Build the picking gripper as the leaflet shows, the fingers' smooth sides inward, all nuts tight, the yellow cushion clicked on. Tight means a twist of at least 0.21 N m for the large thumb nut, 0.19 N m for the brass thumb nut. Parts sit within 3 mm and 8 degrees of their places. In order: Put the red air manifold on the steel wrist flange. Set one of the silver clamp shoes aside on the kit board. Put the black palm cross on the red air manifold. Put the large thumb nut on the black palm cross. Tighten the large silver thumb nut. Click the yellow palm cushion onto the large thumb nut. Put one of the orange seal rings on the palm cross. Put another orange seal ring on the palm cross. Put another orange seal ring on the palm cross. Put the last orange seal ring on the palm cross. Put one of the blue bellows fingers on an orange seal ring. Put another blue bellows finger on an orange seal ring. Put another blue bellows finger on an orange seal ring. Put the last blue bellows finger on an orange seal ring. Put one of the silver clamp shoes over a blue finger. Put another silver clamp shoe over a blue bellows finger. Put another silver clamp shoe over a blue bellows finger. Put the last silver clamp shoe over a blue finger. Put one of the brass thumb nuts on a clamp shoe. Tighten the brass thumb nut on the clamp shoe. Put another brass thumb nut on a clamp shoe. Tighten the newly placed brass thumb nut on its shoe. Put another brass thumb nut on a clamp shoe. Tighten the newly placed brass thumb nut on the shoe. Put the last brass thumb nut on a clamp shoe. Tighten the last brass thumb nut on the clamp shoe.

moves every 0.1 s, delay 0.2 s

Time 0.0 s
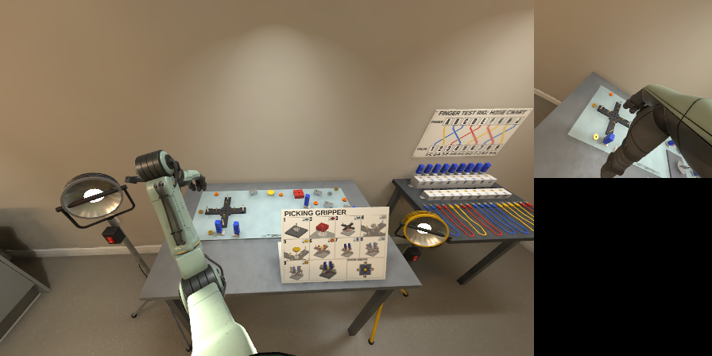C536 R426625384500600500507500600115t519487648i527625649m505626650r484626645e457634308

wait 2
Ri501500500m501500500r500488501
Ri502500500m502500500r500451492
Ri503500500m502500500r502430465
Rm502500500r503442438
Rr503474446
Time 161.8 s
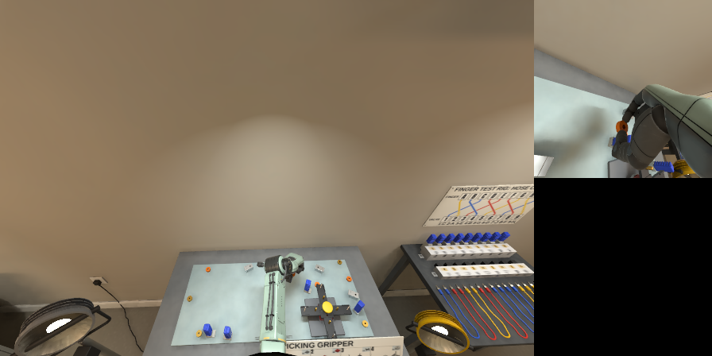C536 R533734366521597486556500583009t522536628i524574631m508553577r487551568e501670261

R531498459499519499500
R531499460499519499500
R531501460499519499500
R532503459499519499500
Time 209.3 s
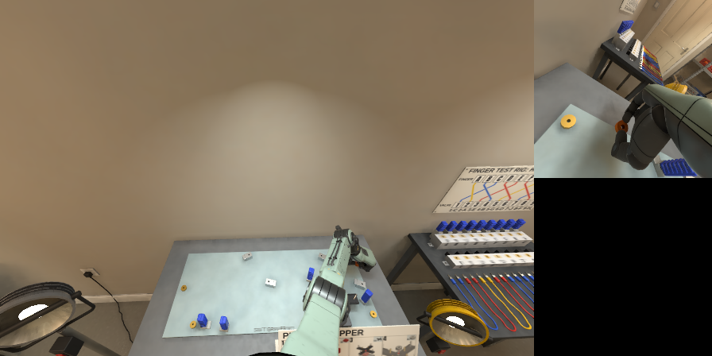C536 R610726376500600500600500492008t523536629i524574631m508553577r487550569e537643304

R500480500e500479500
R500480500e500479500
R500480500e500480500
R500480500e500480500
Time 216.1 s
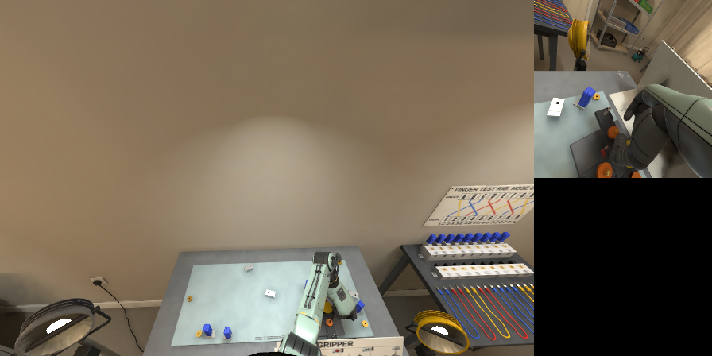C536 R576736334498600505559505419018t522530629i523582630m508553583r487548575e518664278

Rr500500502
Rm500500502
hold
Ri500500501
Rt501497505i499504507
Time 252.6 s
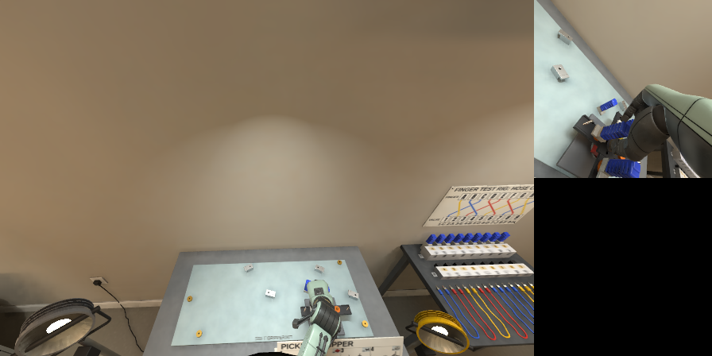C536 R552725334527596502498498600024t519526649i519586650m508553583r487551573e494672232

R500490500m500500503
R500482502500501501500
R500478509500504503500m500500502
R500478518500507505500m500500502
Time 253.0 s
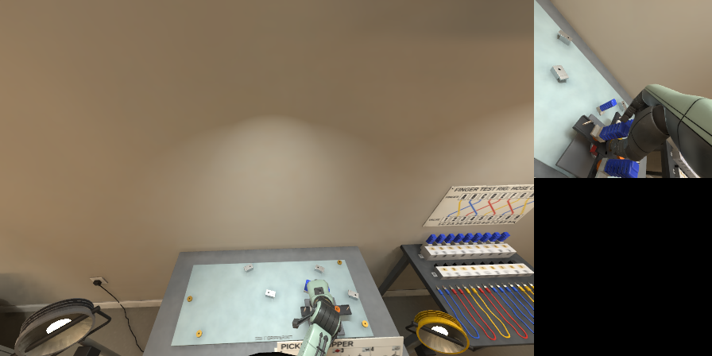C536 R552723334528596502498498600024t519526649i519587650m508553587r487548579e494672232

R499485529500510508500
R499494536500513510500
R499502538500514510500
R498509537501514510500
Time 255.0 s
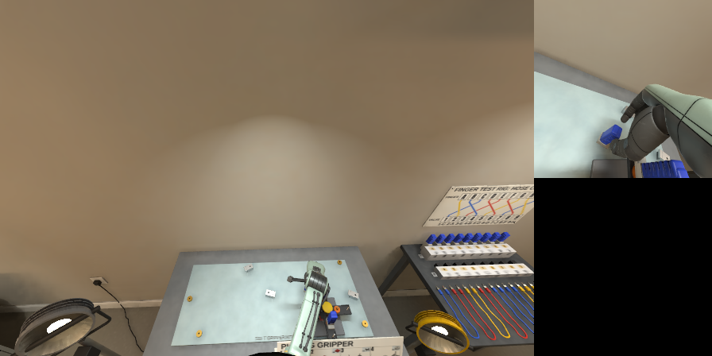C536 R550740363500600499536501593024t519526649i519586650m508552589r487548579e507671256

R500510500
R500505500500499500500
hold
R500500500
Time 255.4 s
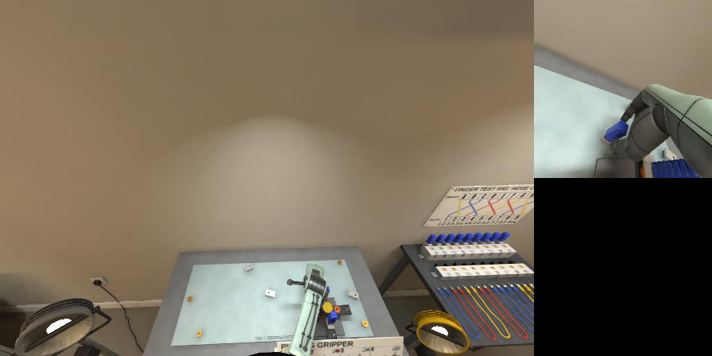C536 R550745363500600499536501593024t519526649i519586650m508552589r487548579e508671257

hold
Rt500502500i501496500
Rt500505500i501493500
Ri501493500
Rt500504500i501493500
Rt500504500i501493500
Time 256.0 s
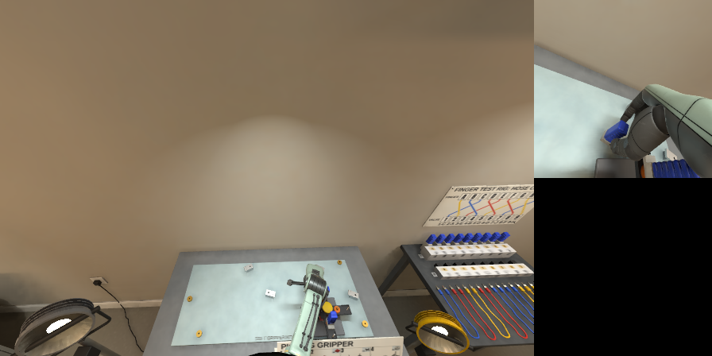C536 R550745363500600499535501594020t520528649i520583650m508552589r487548579e508671257

Rt500504500i501493500
Rt500504500i500493500
Rt500504499i500495498
Rt501511497i502489496m500500497r500500497
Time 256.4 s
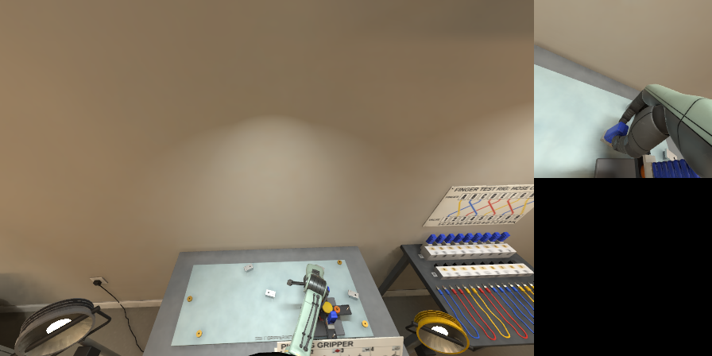C536 R550745363500600499535501594012t520533649i521575651m508553589r487548579e508671257

Rt501518495i503483494m500499496r500500496
Ri503483494m500500496
Rt502518495i503482494m500500496r500500497
Rm500500496r500500497
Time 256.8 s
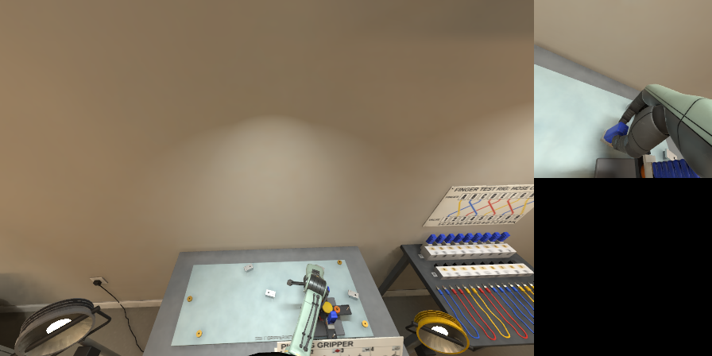C536 R550745363500600499535501594010t520534648i521573650m508552587r487548577e508671257

Rm500500496r500500497
Rm500500496r500501497
R500498500m500500496r500501497
R500491500
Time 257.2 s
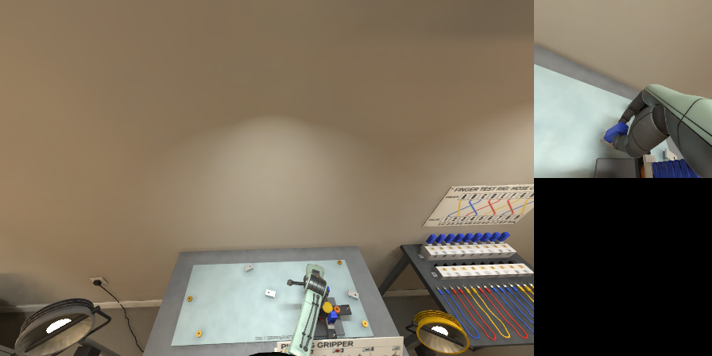C536 R550745363500600499535501594010t519534648i522573650m508552582r487548573e508671257

R500481500m500501497r500501497
R500469500
R500460499
R502452498500499500500t503518495i502482494m500501499r500502499
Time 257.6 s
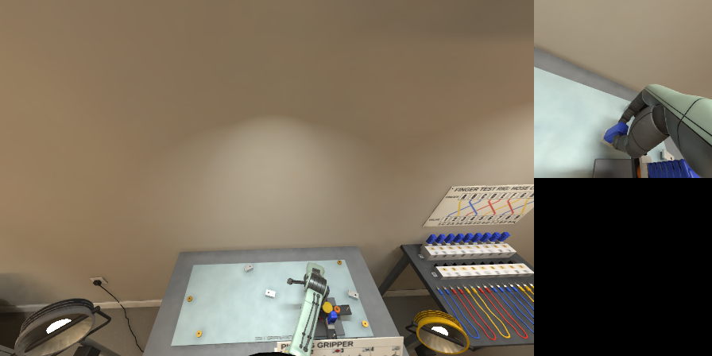C536 R550741363500600500535500594010t519534648i522573650m508553578r487550570e507671257

R503448497
R505447495500498500500
R509448491499496500500
R515452485499494501500
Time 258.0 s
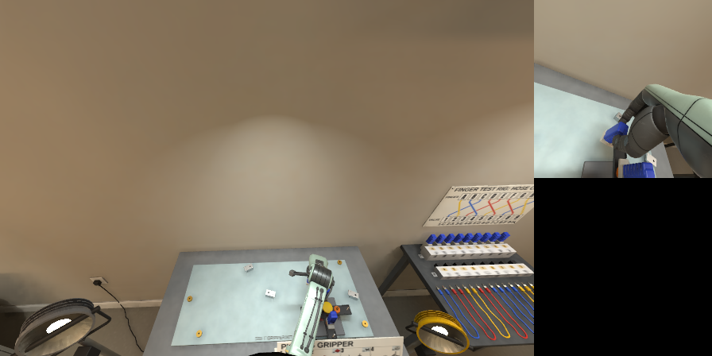C536 R551721362500600500534500594010t519534648i522573650m508554576r487552568e507671255

R521457479499492501500
R528467472499489501500
R533479466499486500500
R536494462499485500500
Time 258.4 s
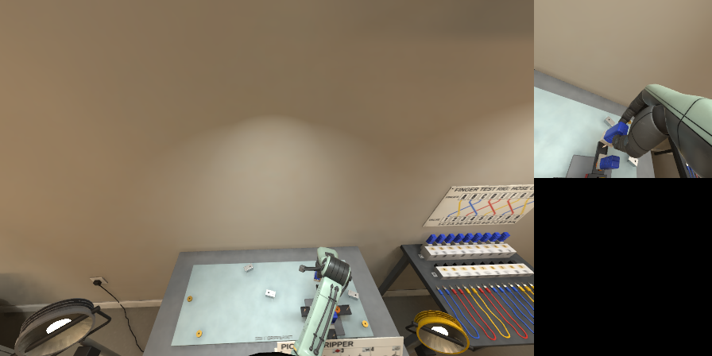C536 R557700356500600500526499597011t520534648i522573650m508554576r487552568e510671256

R536507463499486501500
R529524470499488501500
R521538479499491500500
R510544489
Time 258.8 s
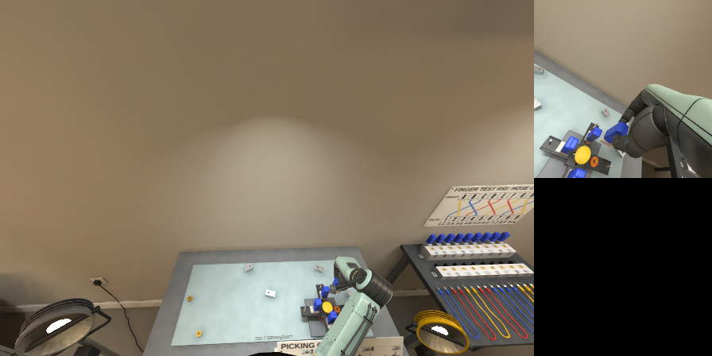C536 R571696341500600500505500600011t520534648i522573650m508554576r487552568e516670256

R503540496
R500531499
R499522500
R499511500
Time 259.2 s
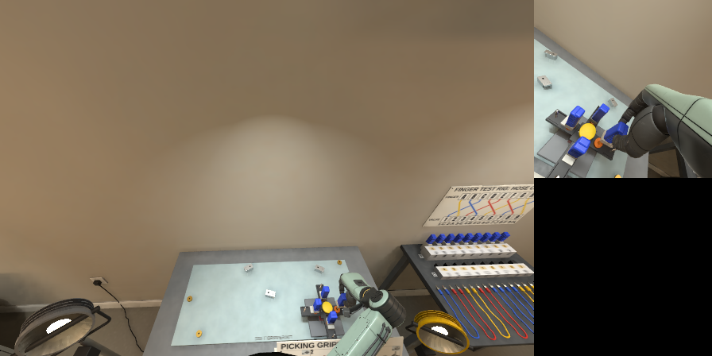C536 R577714335499600500497500600010t520534648i522573650m508554576r487552568e516670253

R500503500
hold
hold
Rt504518495
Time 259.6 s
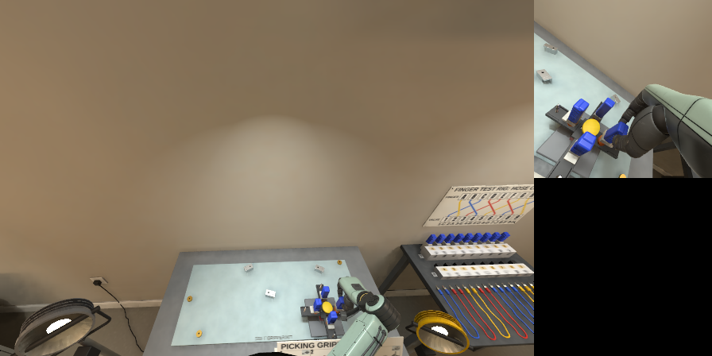C536 R577720335500600500497500600010t520534648i522573650m508554576r487552568e515670253

hold
hold
R500500500500501500500
R499500501501503499500
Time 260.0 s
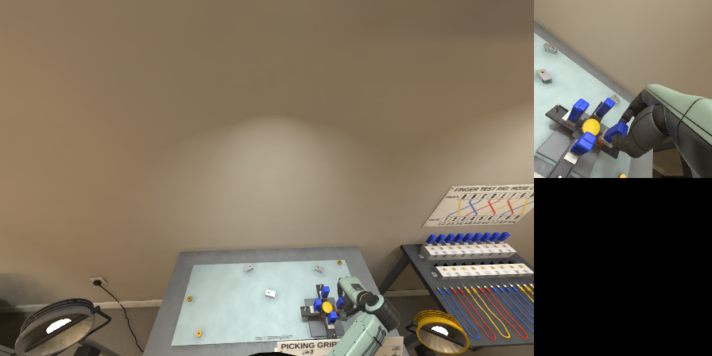C536 R577720335500600500497500600011t521534648i522573650m508554576r487552568e515670253

R499501501501504499500
R499503500
R500504500
R501504500
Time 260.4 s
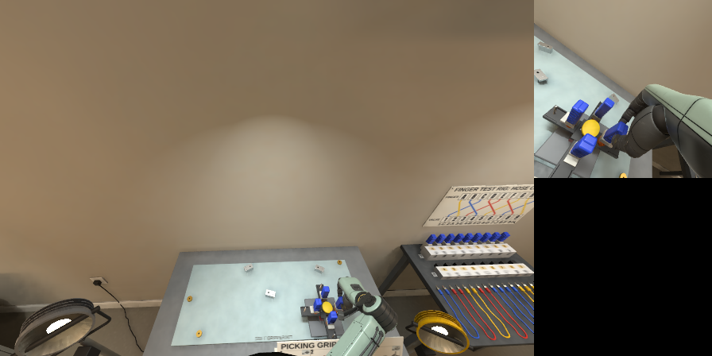C536 R577720335501600500501500600011t521534648i522573650m508554576r487552568e514671252

R501504500
R500506500
R499500500
hold
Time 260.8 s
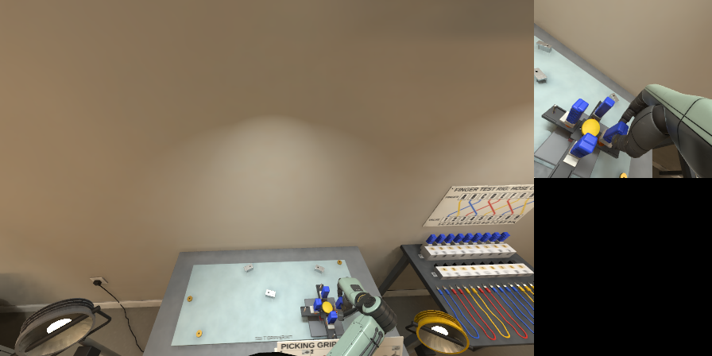C536 R577721335501600501501499600010t521534648i522573650m508554576r487552568e514671252

hold
hold
hold
hold
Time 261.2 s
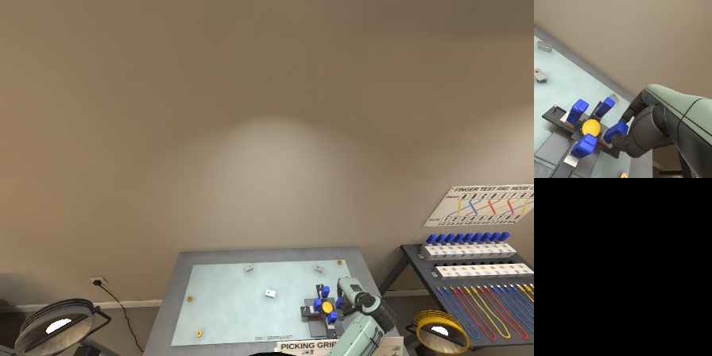C536 R577721335501600500501500600010t521534648i522574650m508554576r487552568e513671251

R500498500
R500497500
R501497500t501517496
hold
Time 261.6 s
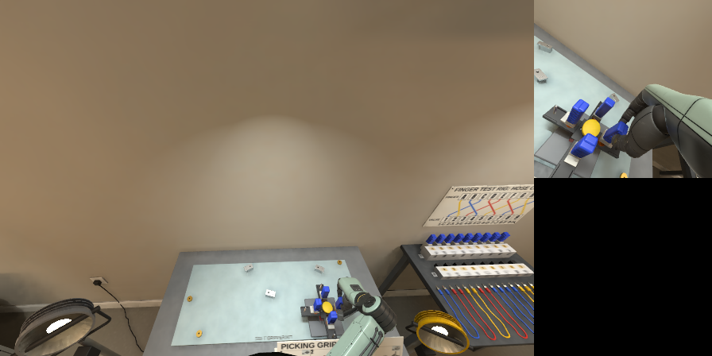C536 R577720335501600500501500600010t521534648i522574650m508554576r487552568e513671251

hold
hold
hold
R499500500501499499500
R499501500502497497500
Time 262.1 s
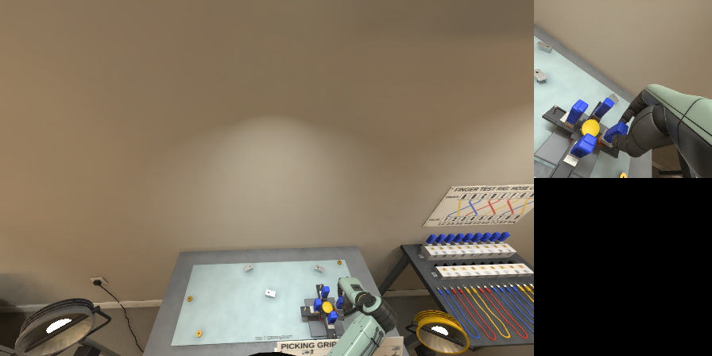C536 R577720335501600500501500600011t520534649i522574650m508554576r487552568e514671252

R499502499502497497500
R499504499501498499500
R500505500
R500505500
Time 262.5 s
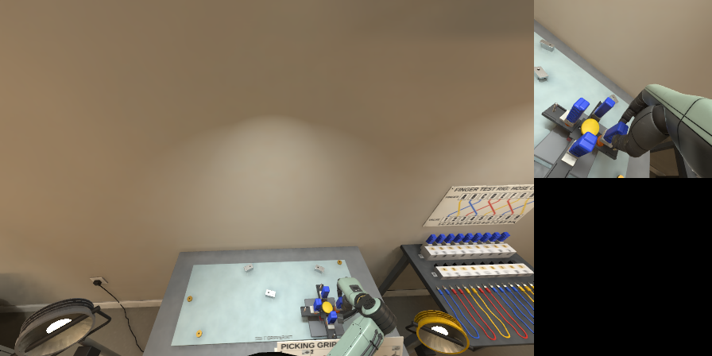C536 R577721335504600503498497600011t520534649i522574650m508554576r487552568e513671251

R500505500
R500506500
R500505500
R500505500
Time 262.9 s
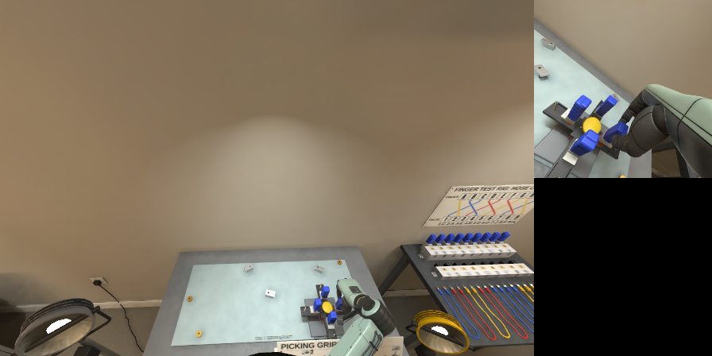C536 R577723335504600503497497600011t520534649i522574650m508554576r487552568e512671251

R500504500
hold
R500500500
hold
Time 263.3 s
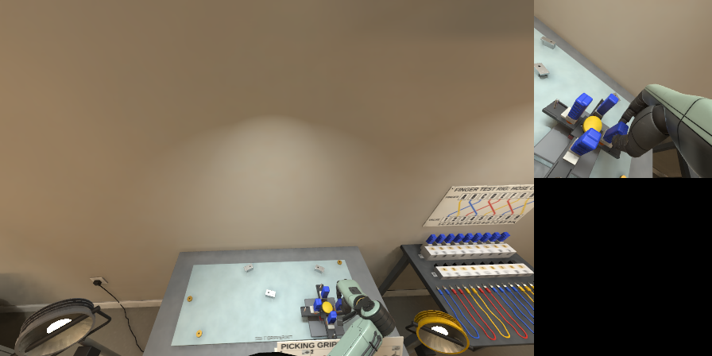C536 R577724335504600503497497600010t520534649i522574650m508554576r487552568e513671251

hold
R499500500
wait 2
Rt501511498i501489497
Rt500502500i500498500
Rt500499500i500501500
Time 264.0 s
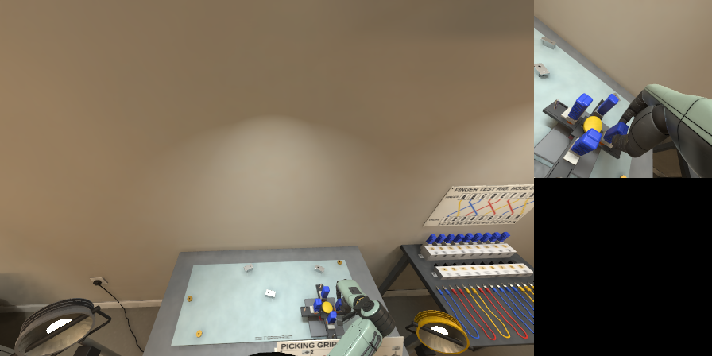C536 R577724335504600503497497600011t520534649i522574650m508554576r487552568e512671251

hold
Rt500499499i500500499
Rt500499500i500501500
Rt501496500i500504500
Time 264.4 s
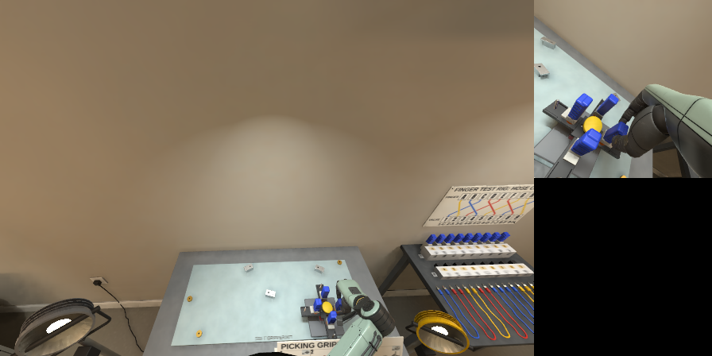C536 R577724335504600503497497600013t520532649i521576651m508554576r487552568e512671251

Rt500493500i498510499m500501504r500498505
Rm500498509r500499506
Rm500498509r500499506
Rt499500500m500498508r500499506
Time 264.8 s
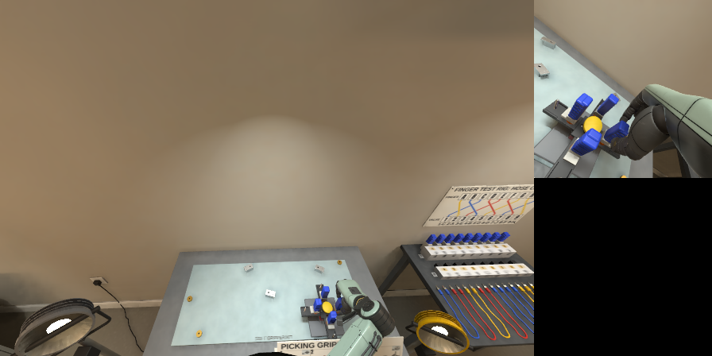C536 R577724335504600503497497600022t520527649i520583650m508555578r487551570e512671251

Rt500501500m500500503r500498505
R500497500m499500503r500498504
R500489500m499500502
R503481502500501500500m500500502
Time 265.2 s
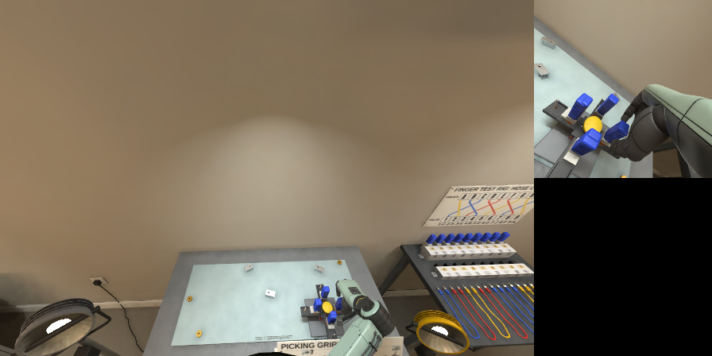C536 R577724335504600503497497600024t519526648i520586649m508552587r487549578e512671251

R509476506500504500500r500500501
R519480513499507501500
R531493521499512502500
R540506526499516502500
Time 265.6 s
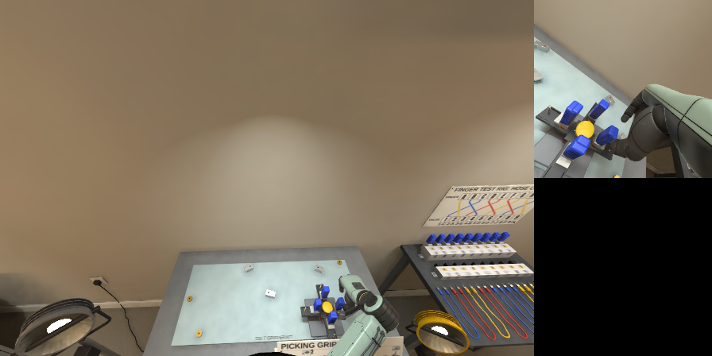C536 R580716337504600503502497600024t520526648i520587649m508552589r487548579e514671252

R542514528499516501500
R539521526500515501500
R532529522500513500500
R526535517500511499500
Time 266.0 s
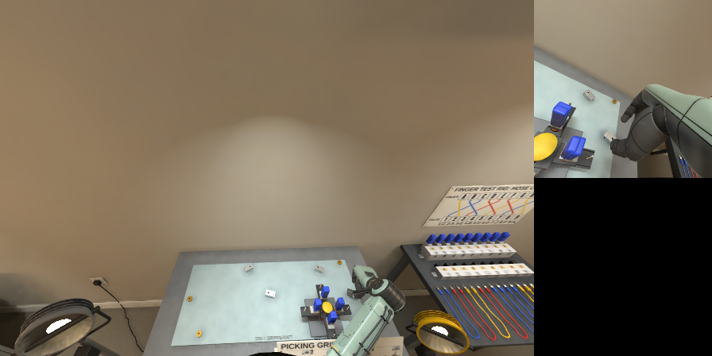C536 R596719348501600500524500597024t520526648i520587649m508552589r487548580e525667261

R518539512500508499500
R512542508501505499500
R506541504501503499500
R503538501
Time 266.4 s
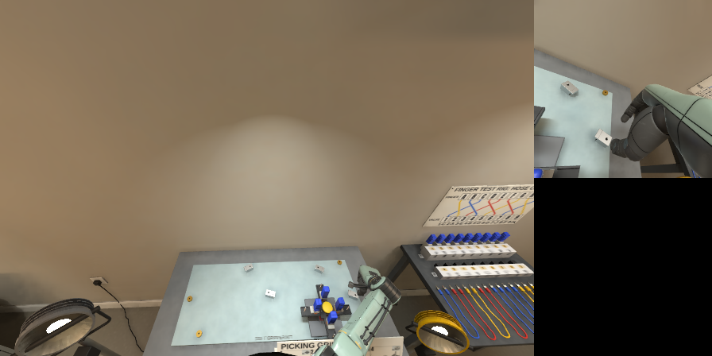C536 R607735355499600499537501593024t520526648i520587649m508552589r487548580e535661270

R501531500
R500523499
R499512499
R499504499
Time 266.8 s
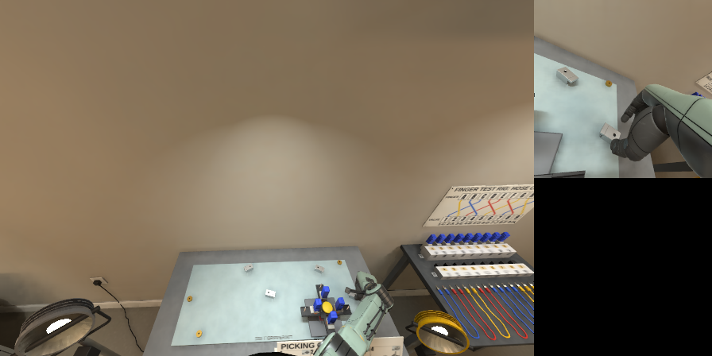C536 R608750356499600499539501592024t520526648i520587649m508552589r487548580e541657275

hold
hold
hold
R500508500500501500500
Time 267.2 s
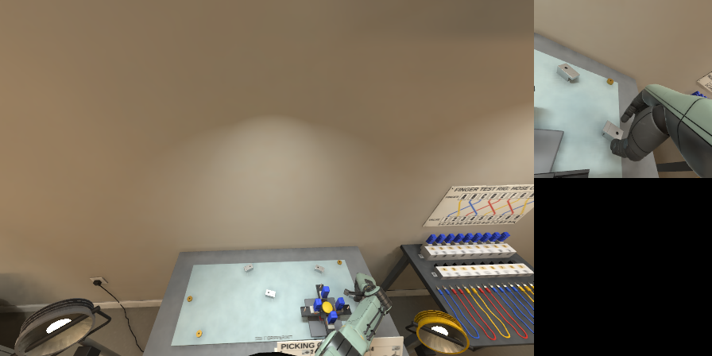C536 R608752355500600500539500592024t520526648i520587649m508552589r487548580e542656276

R501516500
R501517501
R501513501
R500507500
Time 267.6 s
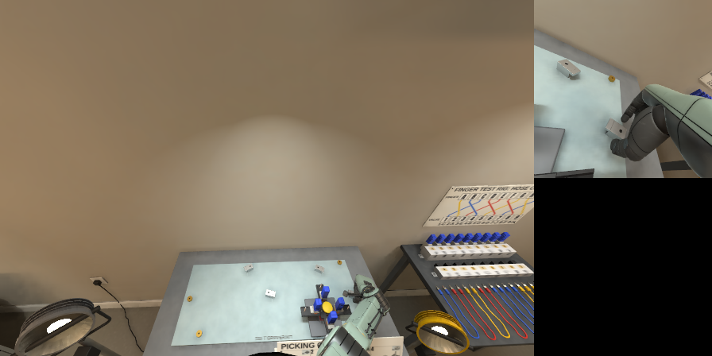C536 R608756355500600500540500592024t520526648i520587649m508552589r487548580e544654278

hold
hold
hold
Rt500501500
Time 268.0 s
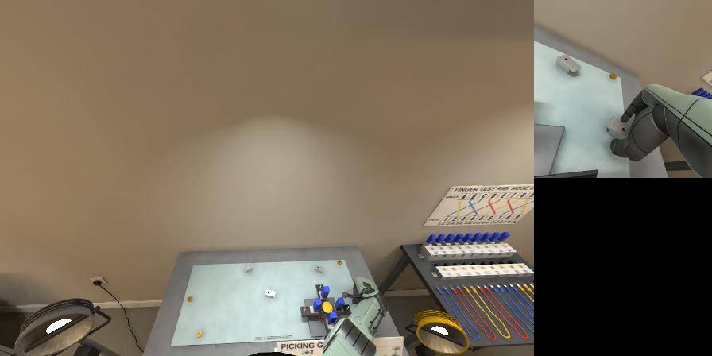C536 R608759356500600500540500592024t520526648i520587649m508552589r487548580e548651281

Rt500504500i500497500
Rt500504500
Rt500504500i500497500
Rt500503500i501497500
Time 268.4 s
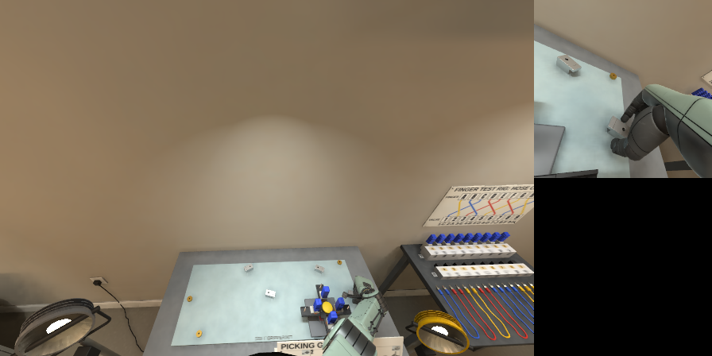C536 R608759355500600500540500592021t520529648i520585650m508552589r487548580e547651281

Rt499503500i500497500
Rt499503500i500497500
Rt500503500i500497500
Rt500503500i500497500
Rt500503500i500497500
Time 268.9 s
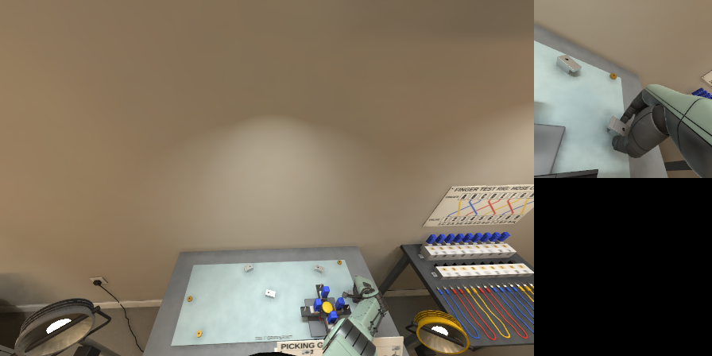C536 R608759355500600500540500592014t519534648i520581650m508552589r487548580e547651281

Rt500503500i500497500
Rt500499500i500496500
Rt501505499i501496499r500500499
Rt501512497i501490497m500500497r500500497
Rt502518494i502485495m500500496r500500496
Rr500500496
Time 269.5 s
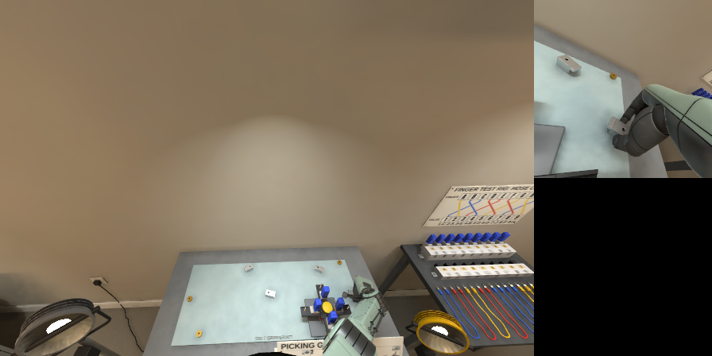C536 R608759355500600500540500592010t519536649i521578650m508552589r487548579e547651281

Rt502516495i503484495m500500496r500500496
Rm500500496r500500497
Rm500500496r500500497
R500498500m500500496r500501497
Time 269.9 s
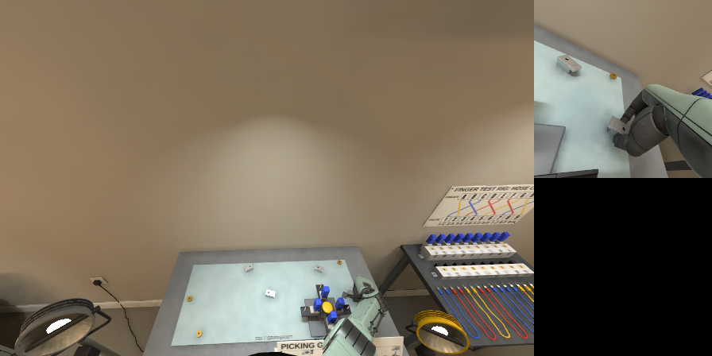C536 R608759355500600500540500592008t520538648i521577649m508552584r487548574e547651281

R500492500
R500484500m500500496r500501497
R500476499
R499472498500499500500
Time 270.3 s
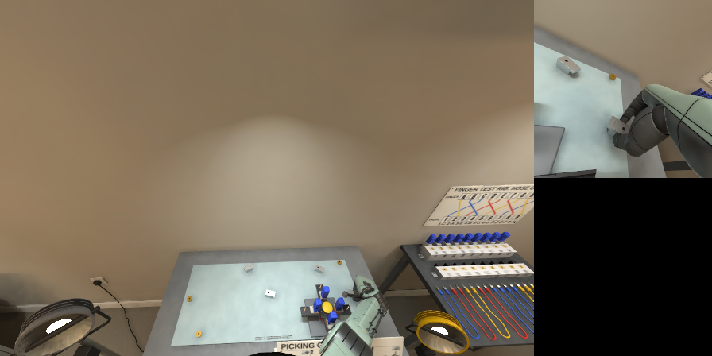C536 R608757355500600500540500592008t520538648i521577649m508552579r487549570e546653280

R498469497500498500500m500502499r500502499
R497466496500497500500
R495464495500497501500
R490461489500494501500
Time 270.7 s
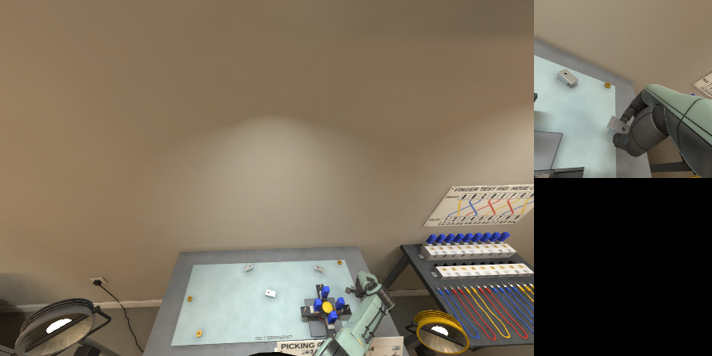C536 R608744355501600500538500592008t520538648i521577649m508554576r487551568e538659273

R485460483500489500500
R481467478500486501500
R478476474499484501500
R477486473499482501500
